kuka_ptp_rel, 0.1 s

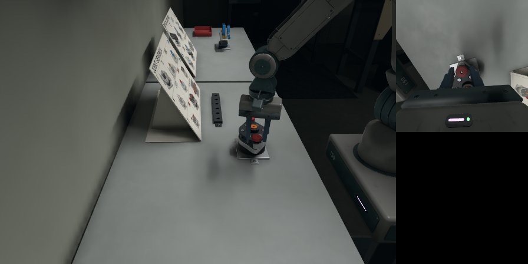R joints -22 15 -33 130 14 38 -99, 421 -48 93, 0 1 -100, 98 -20 0, 37. Torso joints 483. Camera 572 650 563, 2 -84 -55, -100 -2 -1

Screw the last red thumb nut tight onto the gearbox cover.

PTP_REL {A1 0.08, A2 0.12, A3 0.07, A4 -0.11, A5 0.05, A6 0.03, A7 -0.23}
